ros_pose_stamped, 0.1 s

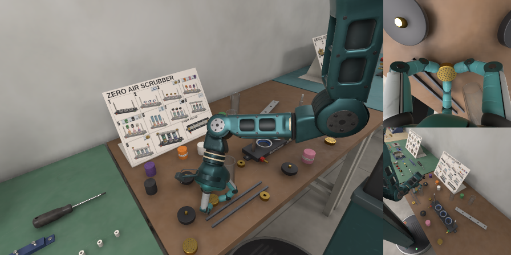R 212 181 799, 0 0 -100, 48 -88 0, 32, tips 0 -25 136, 21 12 136, -21 12 136. Base. Camera -113 436 1336, 72 -45 -53, -57 -82 -8
pose: {position: {x: 0.2119, y: 0.1813, z: 0.7993}, orientation: {x: 0.969, y: 0.246, z: 0.000, w: 0.000}}
gripper: {position: 0.0318}
thumb: {thumb_x: 0.0000, thumb_y: -0.0252, thumb_z: 0.1357}
index: {index_x: 0.0205, index_y: 0.0119, index_z: 0.1360}
middle: {middle_x: -0.0205, middle_y: 0.0118, middle_z: 0.1359}
base: {forward: 0.0000, left: 0.0000, turn_left: 0.000}

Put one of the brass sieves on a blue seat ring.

pose: {position: {x: 0.2119, y: 0.1813, z: 0.8062}, orientation: {x: 0.969, y: 0.246, z: 0.000, w: 0.000}}
gripper: {position: 0.0170}
thumb: {thumb_x: 0.0000, thumb_y: -0.0170, thumb_z: 0.1313}
index: {index_x: 0.0083, index_y: 0.0053, index_z: 0.1286}
middle: {middle_x: -0.0083, middle_y: 0.0053, middle_z: 0.1285}
